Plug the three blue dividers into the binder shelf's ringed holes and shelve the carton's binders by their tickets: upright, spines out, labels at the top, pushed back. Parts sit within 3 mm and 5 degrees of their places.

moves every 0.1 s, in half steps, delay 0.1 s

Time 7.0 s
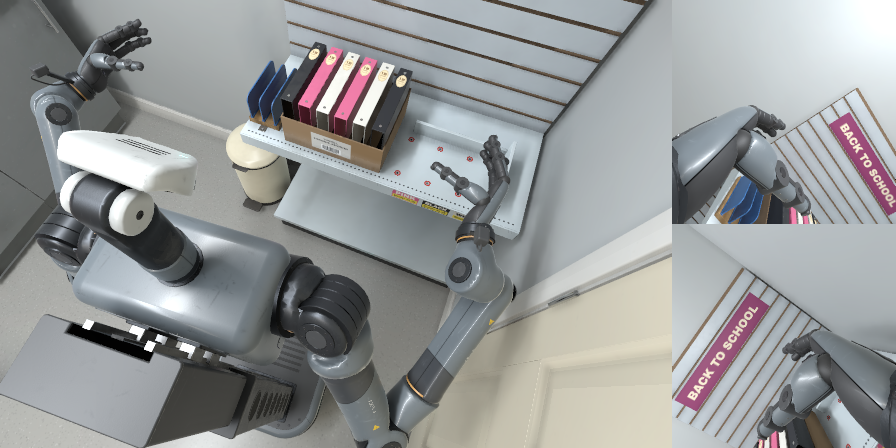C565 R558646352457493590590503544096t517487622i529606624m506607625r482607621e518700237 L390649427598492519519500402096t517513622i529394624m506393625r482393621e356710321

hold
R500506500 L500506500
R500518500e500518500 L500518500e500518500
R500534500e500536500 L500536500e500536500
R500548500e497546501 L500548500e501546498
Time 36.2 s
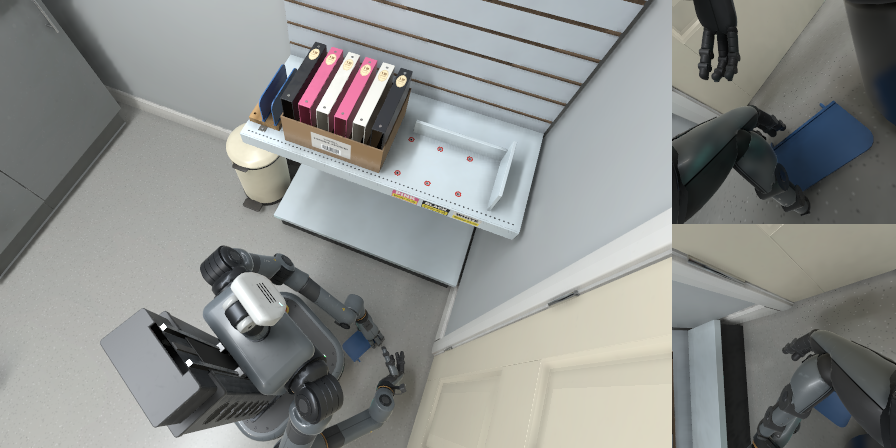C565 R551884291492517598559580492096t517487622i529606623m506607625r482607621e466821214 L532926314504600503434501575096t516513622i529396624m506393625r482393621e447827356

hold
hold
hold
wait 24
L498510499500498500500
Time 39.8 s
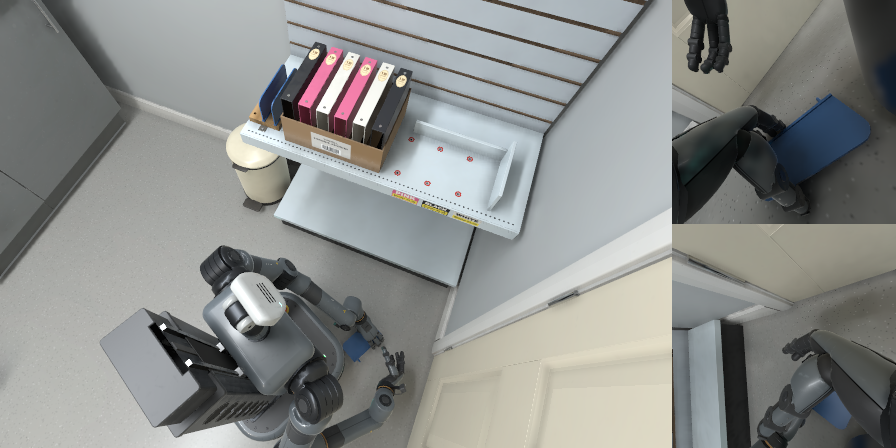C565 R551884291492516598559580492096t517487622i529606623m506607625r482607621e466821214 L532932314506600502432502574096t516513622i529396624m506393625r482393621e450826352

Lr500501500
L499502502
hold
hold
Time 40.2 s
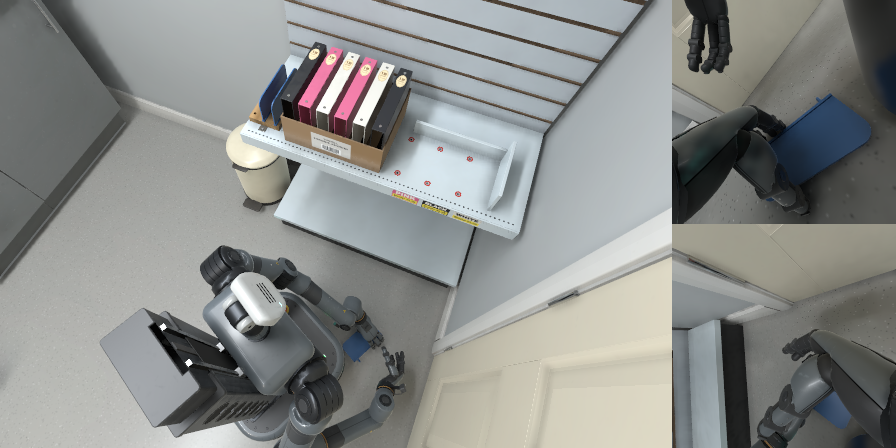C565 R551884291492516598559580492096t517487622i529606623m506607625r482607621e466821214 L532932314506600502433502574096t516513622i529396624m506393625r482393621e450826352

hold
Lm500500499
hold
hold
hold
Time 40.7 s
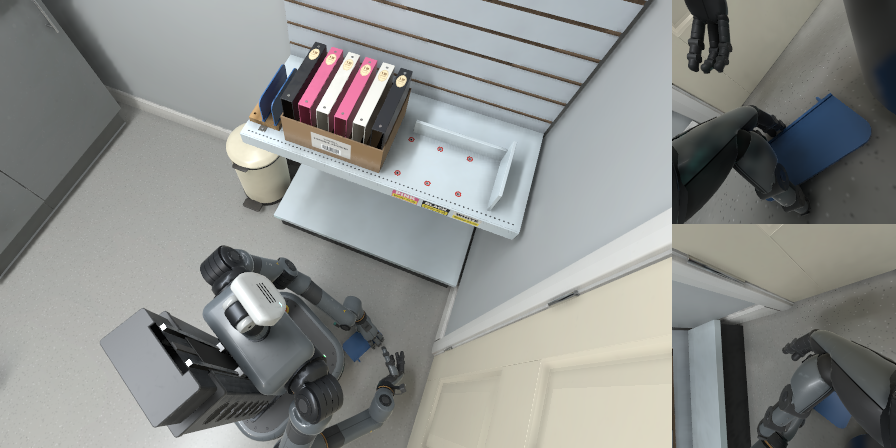C565 R551884291492516598559580492096t517487622i529606623m506607625r482607621e466821214 L532932314506600502433502574096t516513622i529396624m506393624r482392621e450826352

Lr500502500
Lm500500501
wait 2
Lr500501501
hold
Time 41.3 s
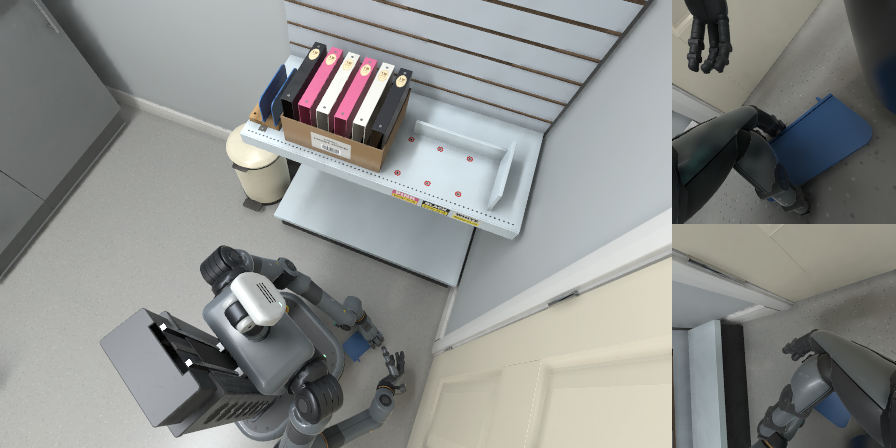C565 R551884291492516598559580492096t517487622i529606623m506607625r482607621e466821214 L532932314506600502433502574096t516513622i529396624m506393625r482393620e450826352

hold
Lr500502501
hold
hold
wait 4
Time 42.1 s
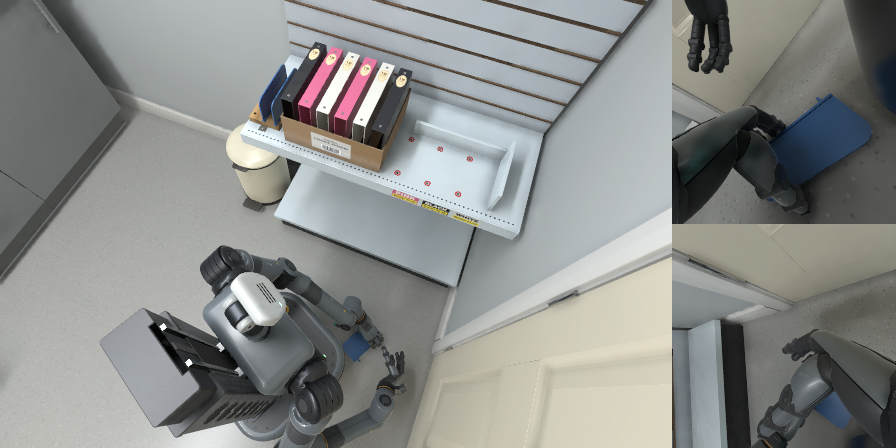C565 R551884291492516598559580492096t517487622i529606623m506607625r482607621e466821214 L532932314506600502433502574096t516513622i529396624m506393625r482393621e450826352

hold
L500504500t500491502i500504501m500504500r500505500
Li500505501m500505500e509496500
Lr500505500
Li500496499m500505500r501506500
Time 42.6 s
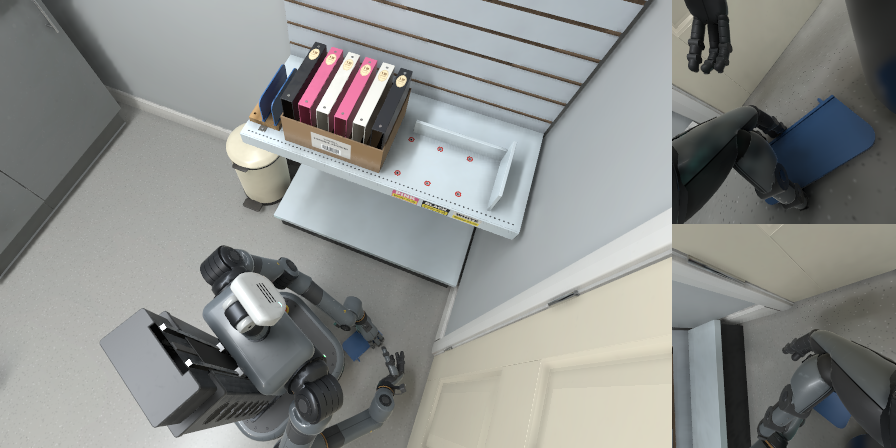C565 R551884291492516598559580492096t517487622i529606623m506607625r482607621e466821214 L532932314506600502433502574093t516508623i528401626m506396625r482396621e451826352

Lm500505500
Li500497499m500499500r501506501
Lt500489502i500503501m500501500
Lt501482503i499508502m500502501
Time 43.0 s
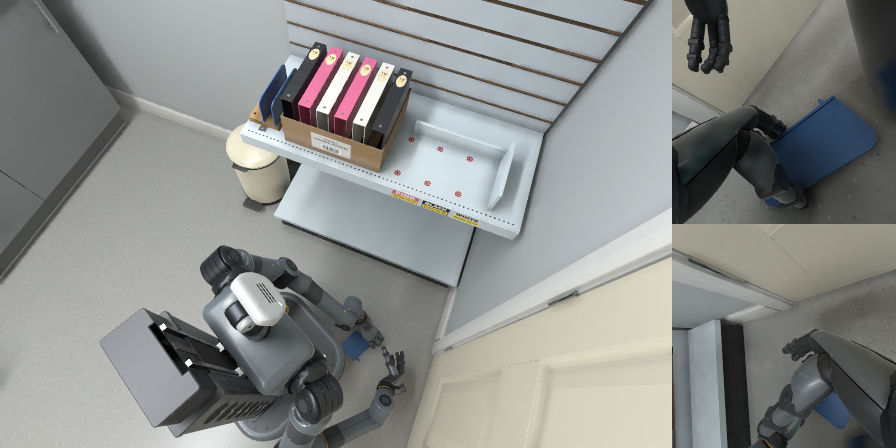C565 R551884291492516598559580492096t517487622i529606623m506607625r482607621e466821214 L532932314506600502433502574093t516507623i529398625m506399625r482397620e451826352

Lt501478503i499509503m500504501
hold
Li500507501m500504500r501507501
hold
Lm500502500
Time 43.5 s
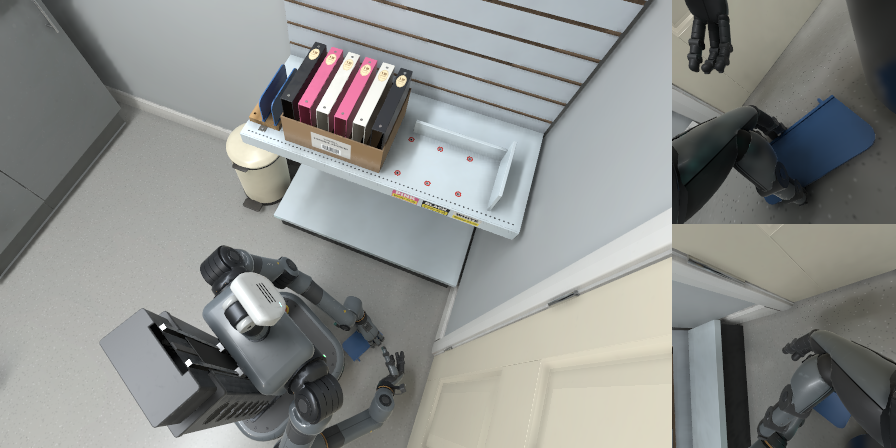C565 R551884291492516598559580492096t517487622i529606623m506607625r482607621e466821214 L532931314506600502432502574086t517505624i528402626m506401625r482397620e451826353

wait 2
L497504501
L497502501
L497498501
L497494501
L498490499m500502500r500502500
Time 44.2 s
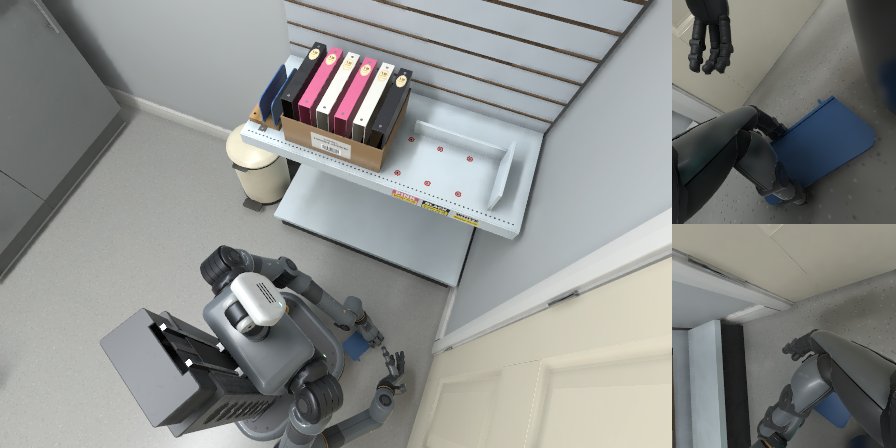C565 R551884291492516598559580492096t517487622i529606623m506607625r482607621e466821214 L532931314506600502432502574086t516504624i528402626m506401625r483401621e450826353

L500484500
L500478500r500499500
L500476500
L500472500
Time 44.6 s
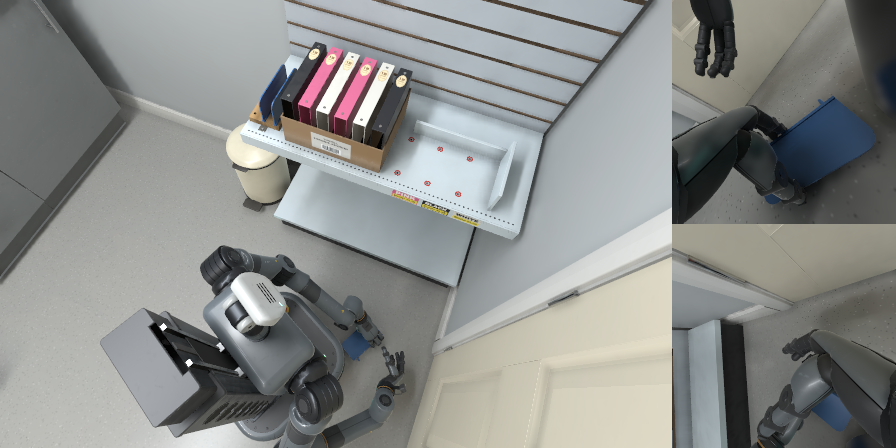C565 R551884291492516598559580492096t517487622i529606623m506607625r482607621e466821214 L532928314505600503432502574086t516504624i528402626m506401625r483403621e448826356

L501466498
L500464500
L500464500
L500466500t503481501i500507501
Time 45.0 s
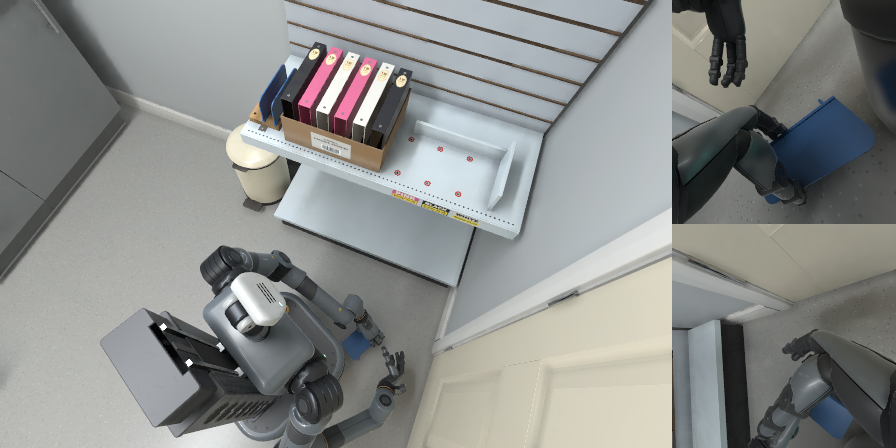C565 R551884291492516598559580492096t517487622i529606623m506607625r482607621e466821214 L532921314505600503432501573086t516504624i528402626m506401625r483402621e444827360

L500472500
L500480500
L500490500
L500496500
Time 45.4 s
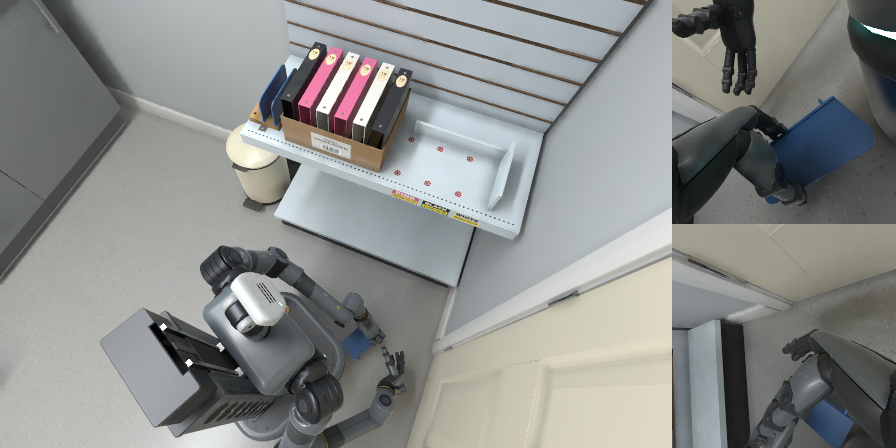C565 R551884291492516598559580492096t517487622i529606623m506607625r482607621e466821214 L532915314505600503432501573086t516504624i528402626m506401625r483402621e442827363

hold
hold
L504488502
L504474506
L508458511
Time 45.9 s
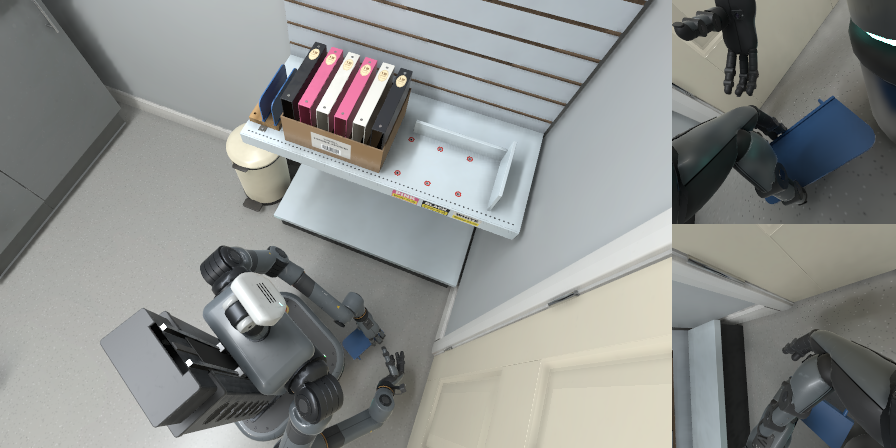C565 R551884291492516598559580492096t517487622i529606623m506607625r482607621e466821214 L532914314505600503432501573086t516504624i528402626m506401625r483402621e442827363

L510448516
L512440517
L509440518499500502500
L512440517t503481502m500503500r499500500
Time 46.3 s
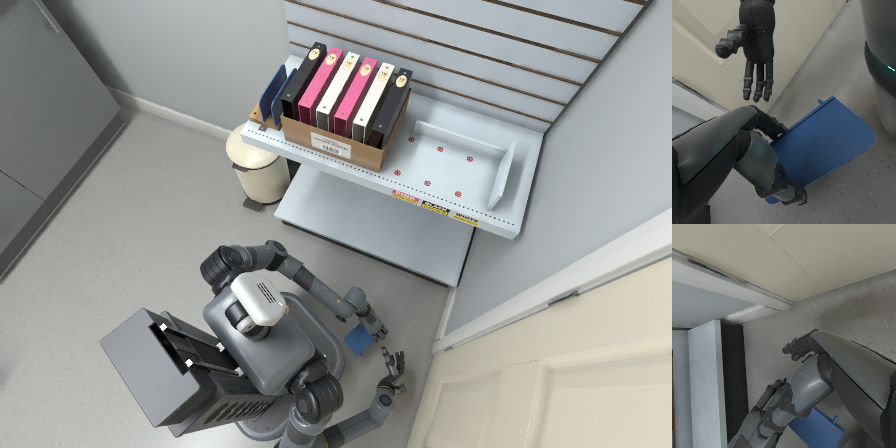C565 R551884291492516598559580492096t517487622i529606623m506607625r482607621e466821214 L534903317505600503432502573086t516504624i528402626m506401625r483402621e440824369

L512440515e506478532
L509448513
L507458513
L505474507
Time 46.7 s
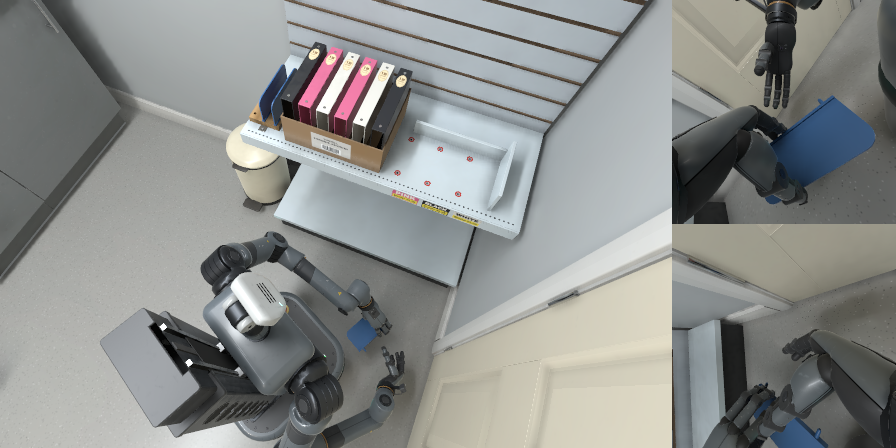C565 R551884291492516598559580492096t517487622i529606623m506607625r482607621e466821214 L536891320505600503432501573086t517504624i528402626m506401625r483402621e441820376

L504486504
L501494503r499500500
Lr499500500
Li500507501r499500500
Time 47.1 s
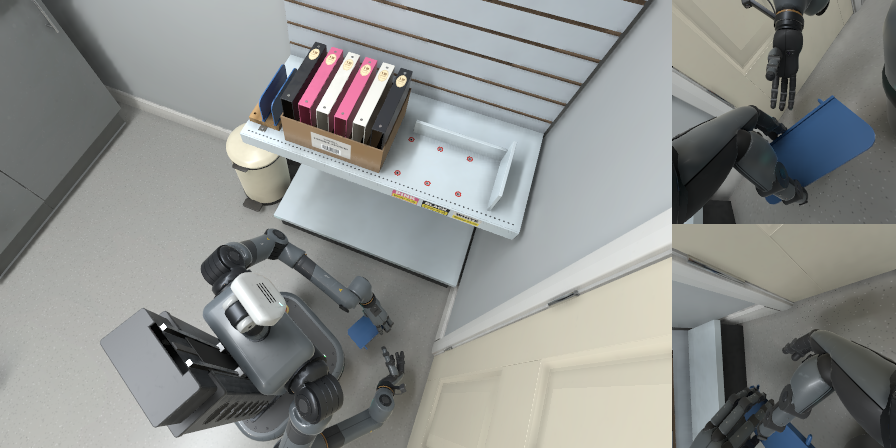C565 R551884291492516598559580492096t517487622i529606623m506607625r482607621e466821214 L536887322505600503432501573086t517504624i528402626m506401625r483402621e441819377

Li500507501r499500500
Li500507501r499500500
R500496500 L498496499i500507501r499500500
R500490500e500490500 L500490500i500507501r499500500e498492499
R498484499e499482502 L500484500i500507501r499500500e500482500
R498478499e499476502 L501478498i500507501r499500500e501474498
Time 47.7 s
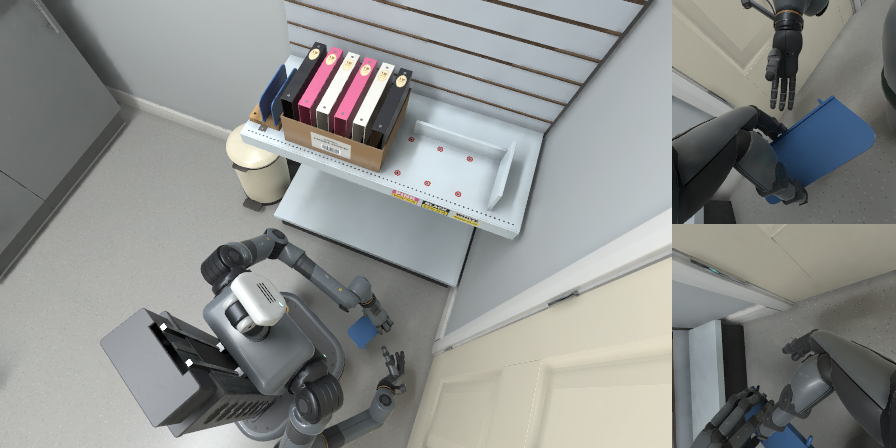C565 R551883291492516598559580492096t517487622i529606623m506607625r482607621e466820214 L536886322505600503432501573086t517504624i528402626m506401625r483402621e441819377

R500472500e500470500 L500472500i500507501r498500500e500470500
R500466500e502464501 L500464500i500507501r498500500e500464500
R500460500e500460500 L500458500i500507501r498500500e499460502
R500454500e499458497 L500452500i500507501r498500500e499458502
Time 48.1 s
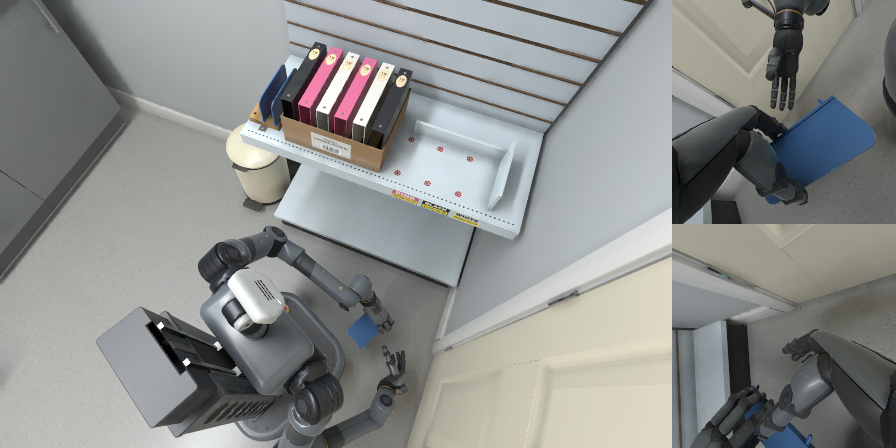C565 R551877291492516598559580492096t517487622i529606623m506607625r482607621e466814214 L536880322505600503432501573086t517504624i528402626m506401625r483402621e441812377

R500448500e498456495 L500448500i500507501r498500500e498458504
R500452500e499456497 L500454500i500507501r498500500e499458502
R500456500e500458500 L500458500i500507501r498500500e500458500
R500458500e500458500 L500456500i500507501r498500500e500458500
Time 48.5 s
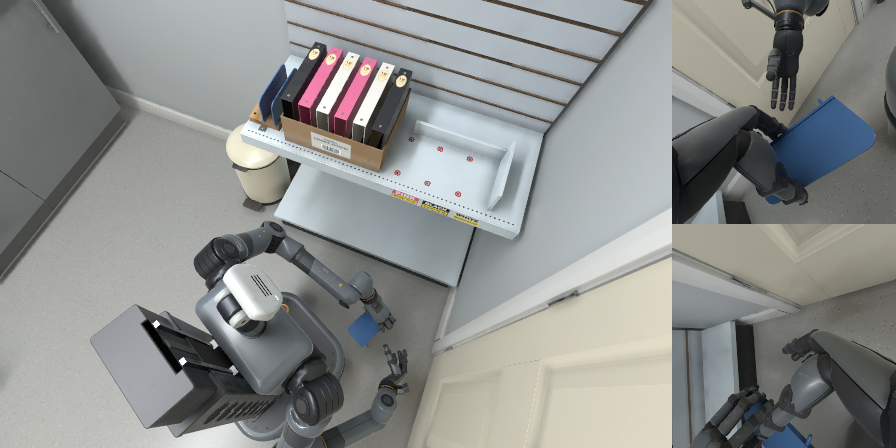C565 R551866291492517598559580491096t517487622i529606623m506607625r482607621e466805213 L536870322505600503432501573086t517504624i528402626m506401625r483402621e441803378

R500456500e500458500 L500456500i500507501r498500500e499458502
R500458500e501458498 L500458500i500507501r498500500e499458502
R500462500e502460501 L500462500t501481501i500507501r498500500e500460500
R500460500e500460500 L500458500i500507501r498500500e500458500
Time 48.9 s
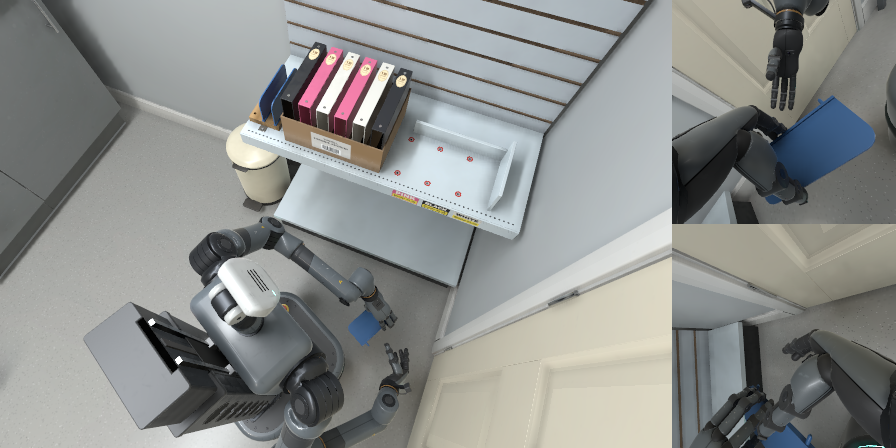C565 R551857291492517598559580492096t517487622i529606623m506607625r482607621e466796213 L536861322505600503432501573086t517504624i528402626m506401625r483402621e441794378

R500460500e499460502 L500460500i500507501r498500500e500460500
R500460500e500460500 L500460500t502481502i500507501r498500500e500460500
R500458500e500460500 L500458500i500507501r498500500e500460500
R500458500e500460500 L500458500i501507501r498500500e500458500
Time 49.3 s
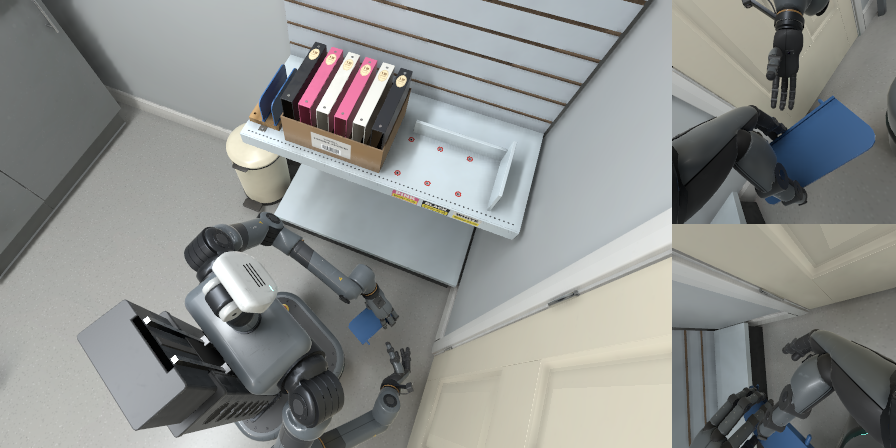C565 R551849291492517598559580492096t517487622i529606623m506607625r482607621e466787213 L536852322505600503432501573086t516504623i528402626m506401625r483402621e441785378

R500460500e500460500 L500460500i501507501r498500500e500458500
R500462500e502460501 L500460500i501507501r498500500e500460500
R500460500e500460500 L500460500i501507501r498500500e500460500
R500460500e500460500 L500460500i501507501r498500500e500460500
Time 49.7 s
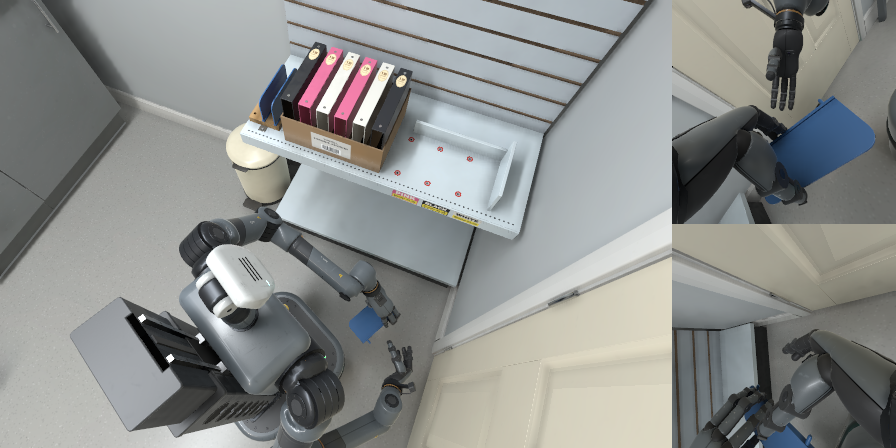C565 R551840291492516598559580492096t517487622i529606623m506607625r482607621e466778213 L536843322505600503432501573086t516504624i528402626m506401625r483402621e441777378

R500460500e500460500 L500460500i501507501r498500500e500460500
R500460500e500460500 L500458500i501507501r498500500e500460500
R500460500e500460500 L498460499i501507501r498500500e500460500
R500460500e500460500 L498460499i501507501r498500500e500460500
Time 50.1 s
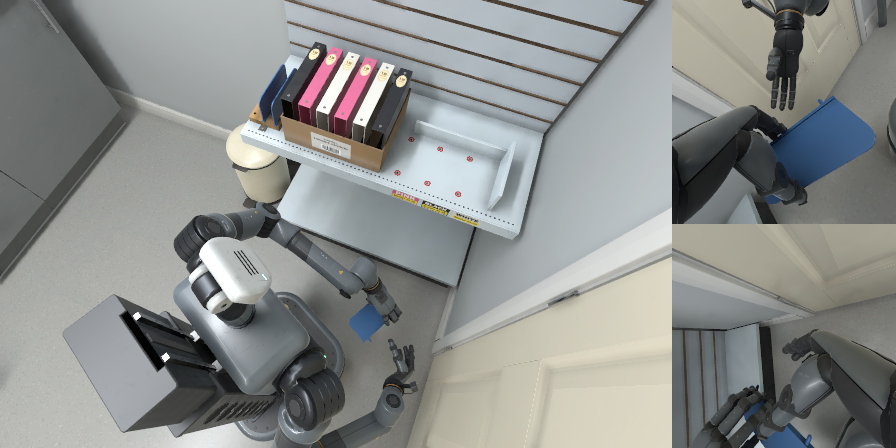C565 R551831291492517598559580492096t517487622i529606623m506607625r482607621e466770213 L536835322505600503432501573086t516504624i528402626m506401625r483402621e441768378

R500460500e500460500 L500460500i501507501r498500500e500460500
R499460502e500460500 L500460500t503481501i501507501r498500500e500460500
R499460502e499460502 L500460500i501507501r498500500e500460500
R500458500e500458500 L500458500i501507501r498500500e500458500
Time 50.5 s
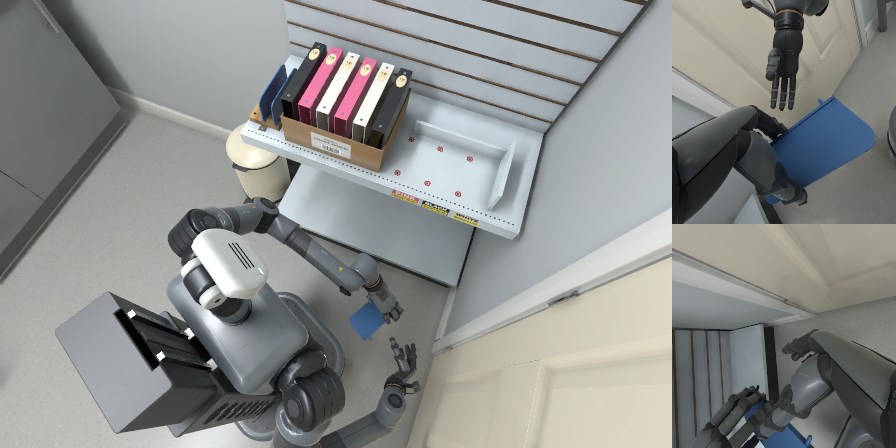C565 R551823291492517598559580492096t517487622i529606623m506607625r482607621e466761213 L536826322505600503432501573086t516504624i528402626m506401625r483402621e441759378

R500458500e500458500 L500458500t502481502i501507502r498500500e500458500
R500458500e500458500 L500458500i501507501r498500500e500458500
R500458500e500458500 L500456500t502482502i501508502r498500500e500458500
R500456500e500458500 L500456500i500510502r498500500e500458500
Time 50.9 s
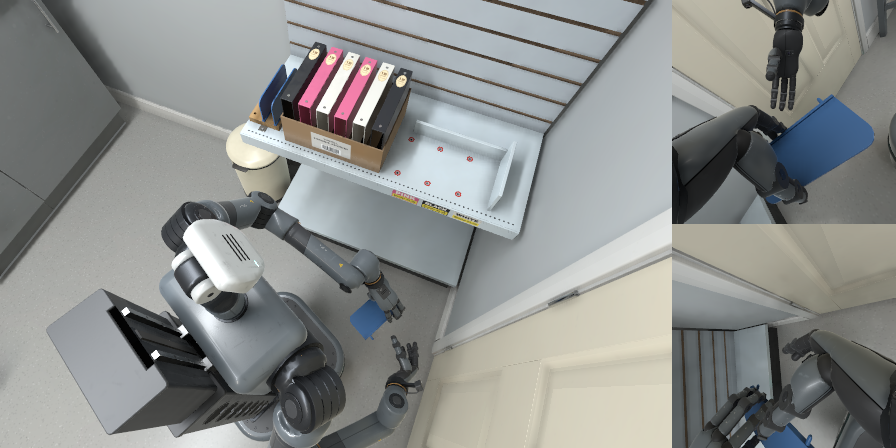C565 R551814291492517598559580492096t517487622i529606623m506607625r482607621e466752213 L536817322505600503432501573086t517502624i528401626m506400625r483401621e441750378

R500458500e500458500 L500458500t501484501i500511502r500502501e500458500
R500460500e499458502 L500460500i500511502e500458500
R500460500e500458500 L500458500i500511502e500458500
R500458500e500458500 L500456500i500510502r500501500e499458502
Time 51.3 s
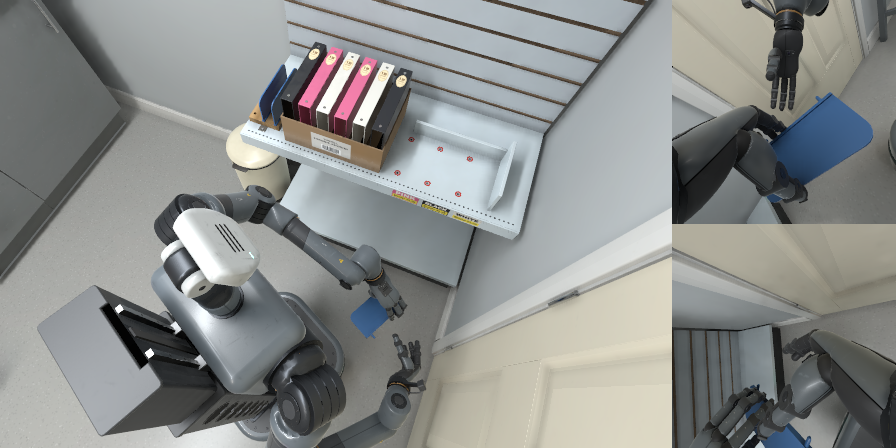C565 R551805291492517598559580492096t517487622i529606623m506607625r482607621e466743213 L536808322505600503432501573086t517502624i528401625m506400625r483402621e441741378

R500458500e500458500 L500458500i500510502e499458502
R500458500e500458500 L500458500i500510502e500458500
R500458500e500458500 L500458500i500510502e500458500
R500458500e500458500 L500458500t500484501i501510502e500458500
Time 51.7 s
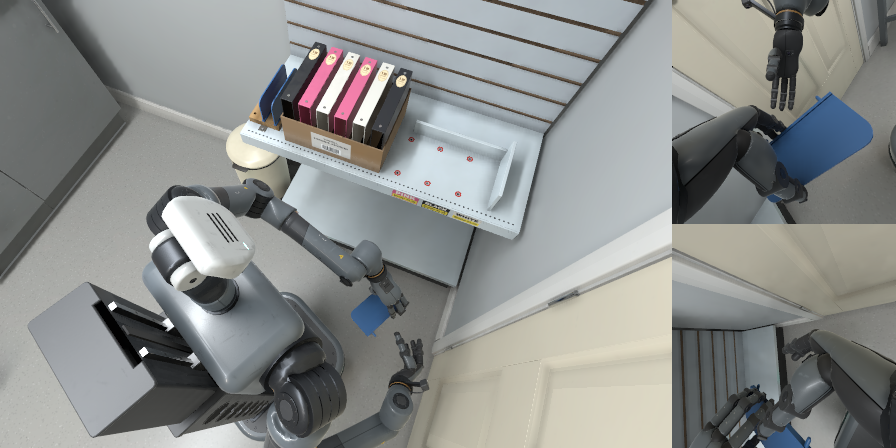C565 R551796291492517598559580492096t517487622i529606623m506607625r482607621e466734213 L536799322505600503432501573086t517502624i528401625m506400625r483402621e441732378

R500460500e499458502 L500460500i501510502e500458500
R500466500e500460504 L500464500i501510502e501460498
R500472500e499464506 L500472500i501510502e499462497
R498478499e500472504 L500478500i501510502e499472497
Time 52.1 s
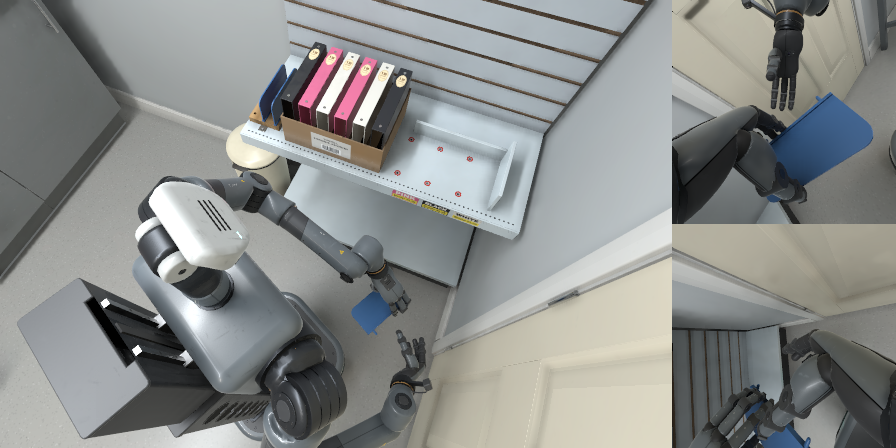C565 R551787291492517598559580492096t517487622i529606623m506607625r482607621e466725214 L536791322505600503432501573086t516502624i528401625m506400625r483402621e441723377

R500484500e500482500 L498484499i501510502e500482500
R500490500 L498490499i501510502
Li500511502
Li500511502
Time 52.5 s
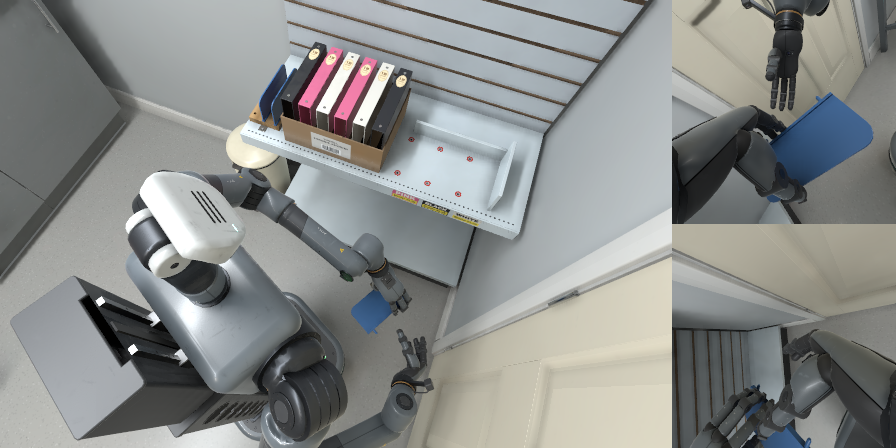C565 R551784291492516598559580492096t517487622i529606623m506607625r482607621e466721214 L536788322505600503432501573086t516502624i528401625m506400625r483402621e441719377

Li500510502
Li501510502
Li501510502
L501494503500498500500t502484501i500510502
L500488504500494500500i500510502
L498478508500488500500i500511502
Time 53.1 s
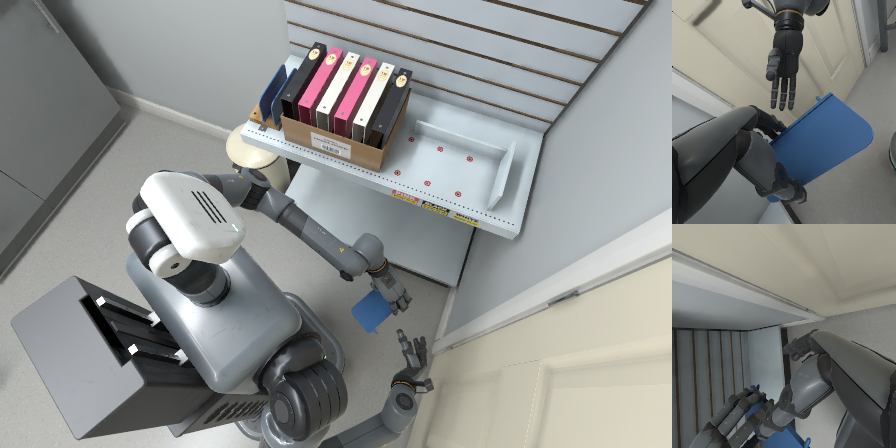C565 R551784291492516598559580492096t517487622i529606623m506607625r482607621e466721214 L536787322505600503432501573086t516502624i528401626m506400625r483402621e441719377

L498466513501482498500i500510502
L498454517501476498500t501486501i500510502
L495446520500470500500i501509502
L495440522500464500500t501487502i501509502
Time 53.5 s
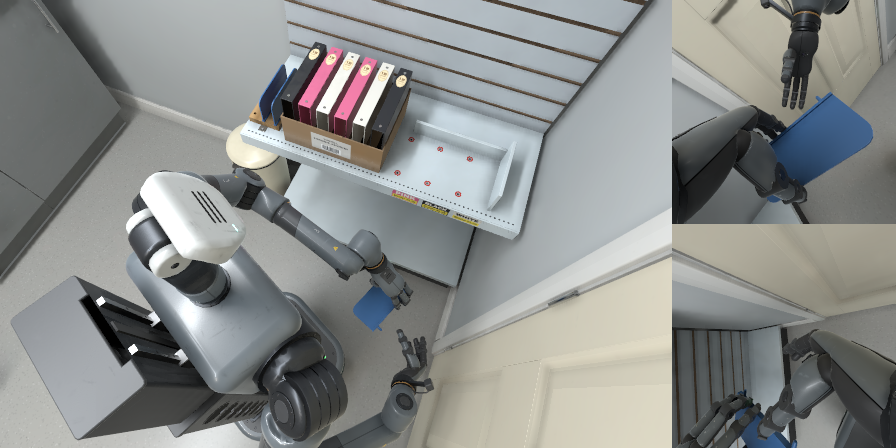C565 R551784291492516598559580492096t517487622i529606623m506607625r482607621e466721214 L536780324505600504423502564086t517502624i528401626m506400625r483402621e436721378

L497436523501464498500t501488502i501509502
L496436525501464498500i501509502m500503501
L496436525501464498500t501485501i501510502m501504500
L497436523502464501500t501484501i501510502
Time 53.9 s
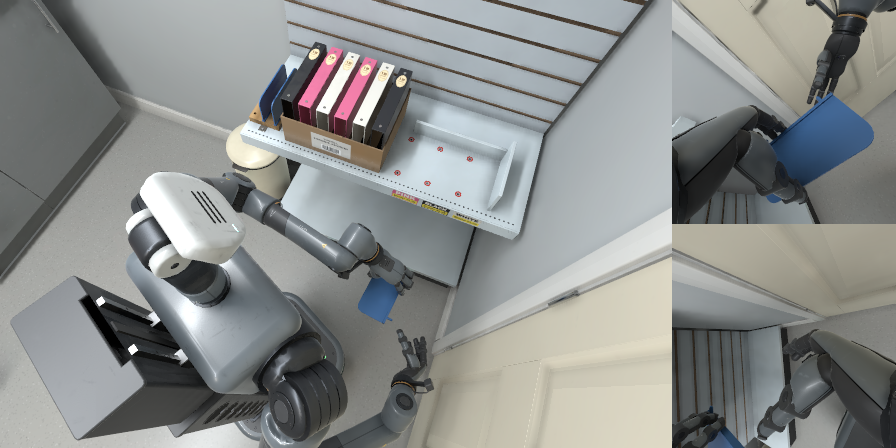C565 R551784291492516598559580492096t517487622i529606623m506607625r482607621e466721214 L535767330505600505409503541086t517503624i528401626m506400625r483402621e430723376

L498436521502464501500i500510502r500501500
L497436523501464498500t501483501i500511502r500502500
L496434525501464498500i500511502m501505501
L495434522500464500500i500511502r500501500
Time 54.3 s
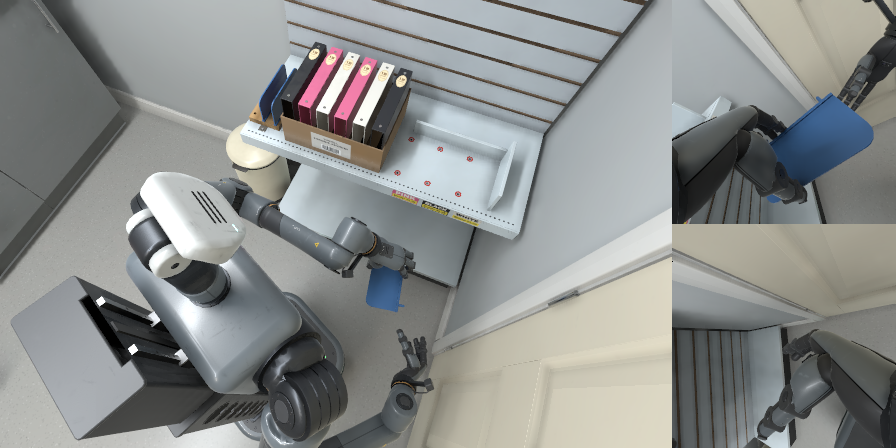C565 R551784291492516598559580492096t517487622i529606623m506607625r482607621e466721214 L534753335505600506401504514086t517502624i528401626m506400625r483403621e429725374

L497434523502464501500i500510502
L497438523503464499500i500510502
L499438524503464499500t500509499i500497498m500500499r500499500
L500442527503464499500i501491497
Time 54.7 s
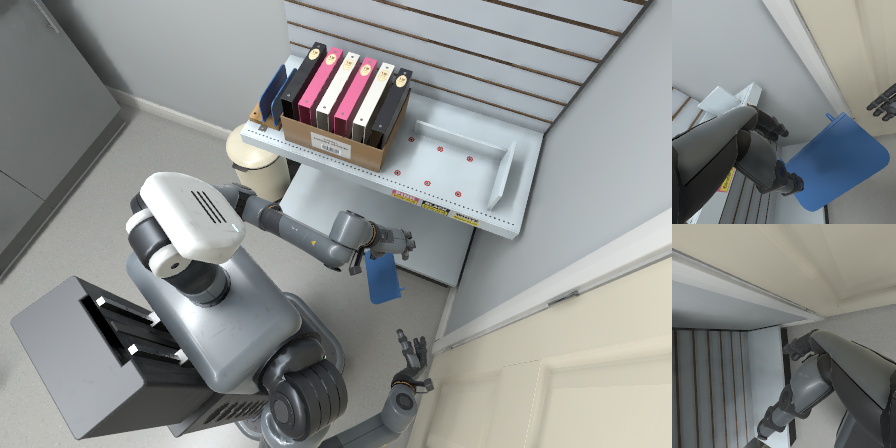C565 R551784291492516598559580492096t517487622i529606623m506607625r482607621e466721214 L533739340504600508401505487065t518489625i527410627m506404626r483404621e432726370

L502450528503468499500i501493497
L502474519500480500500i500497499
hold
L500500500
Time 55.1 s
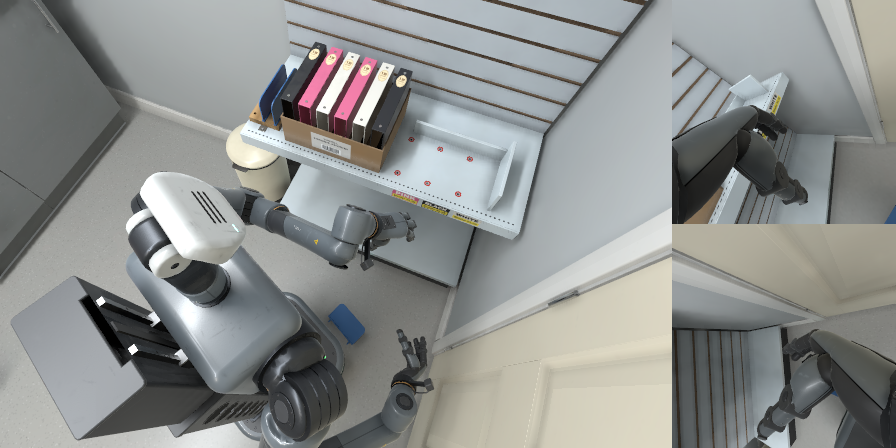C565 R551784291492516598559580492096t517487622i529606623m506607625r482607621e466721214 L533729345503600509406506465085t517504624i528403625m506403624r483403621e438726368

hold
L500500500500500500500
hold
hold
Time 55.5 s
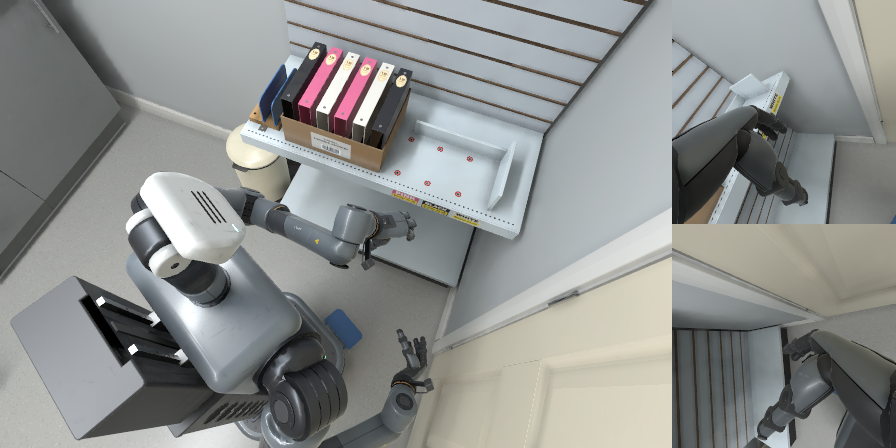C565 R551784291492516598559580492096t517487622i529606623m506607625r482607621e466721214 L533729345502600509406505465086t517504624i528402625m506403624r483403621e438726368

L496506498500506500500t500503500i500497500m500497500r500497500
L491512496500514500500t500508498i501493499m500491500r499493500
L486522493500524500500i501492499m500491500
L484528492500532500500r499494500
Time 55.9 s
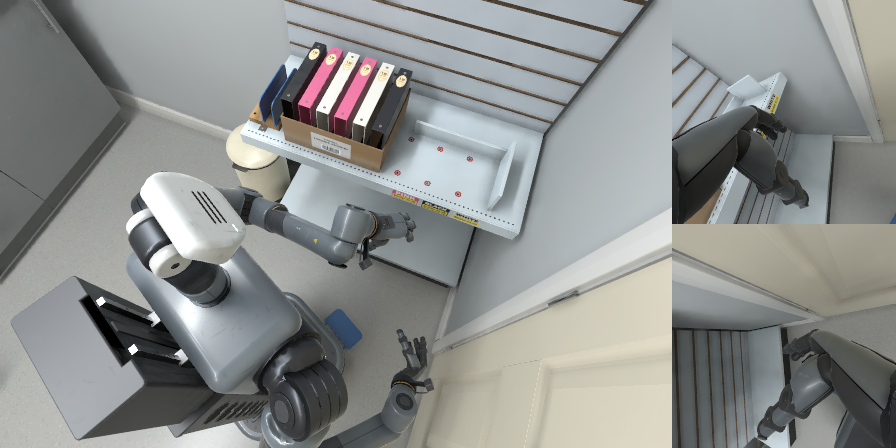C565 R551784291492516598559580492096t517487622i529606623m506607625r482607621e466721214 L533731345503600509405505469092t517508623i529399625m506399625r483400621e436726369

L482530491498536499500r500496500
L481530488498536499500t500501500
L481532488498536499500
L480532490500536500500
